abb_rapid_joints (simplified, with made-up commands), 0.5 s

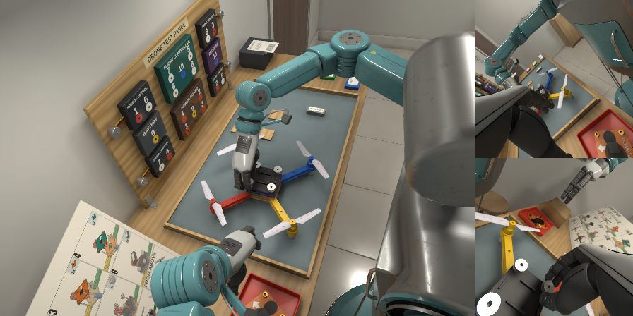R joints 107 34 -92 95 114 -58 -39, 516 -52 101, 0 0 -100, -7 100 0, 19, tips 15 30 124, 24 63 126, 7 64 125. L joints 133 71 -104 128 124 -62 -32, 395 194 182, 0 0 -100, -8 100 0, 96, tips 15 12 123, 21 -104 125, 4 -106 125. Torso joints 169. Base. Camera 234 378 778, 38 -54 -75, -88 -47 -11
T_ROB_R: MoveAbsJ [107.0,33.8,-92.3,95.2,113.7,-58.5,-39.3], v10, fine, tool0;
T_ROB_R: g_MoveTo 18.6;
T_ROB_R: Set_thumb [15.2,30.2,124.2];
T_ROB_R: Set_index [23.7,63.5,125.9];
T_ROB_R: Set_middle [6.6,64.0,125.0];
T_ROB_L: MoveAbsJ [133.0,70.9,-103.5,128.3,123.8,-62.4,-32.4], v10, fine, tool0;
T_ROB_L: g_MoveTo 96.0;
T_ROB_L: Set_thumb [15.0,11.9,123.1];
T_ROB_L: Set_index [21.3,-104.3,124.7];
T_ROB_L: Set_middle [3.7,-105.9,125.4];
Set_torso [168.8];
Set_base [0.0,0.0,0.0];

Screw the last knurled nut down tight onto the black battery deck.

T_ROB_R: MoveAbsJ [106.7,34.6,-91.9,97.3,110.6,-57.1,-34.8], v20, fine, tool0;
T_ROB_R: g_MoveTo 0.5;
T_ROB_R: Set_thumb [15.4,38.0,122.4];
T_ROB_R: Set_index [22.9,58.2,123.9];
T_ROB_R: Set_middle [6.6,61.3,124.1];
T_ROB_L: MoveAbsJ [133.0,70.9,-103.5,128.3,123.8,-62.4,-32.5], v10, fine, tool0;
T_ROB_L: Set_thumb [15.2,11.6,123.2];
T_ROB_L: Set_index [21.3,-105.5,124.4];
T_ROB_L: Set_middle [3.8,-105.4,125.4];
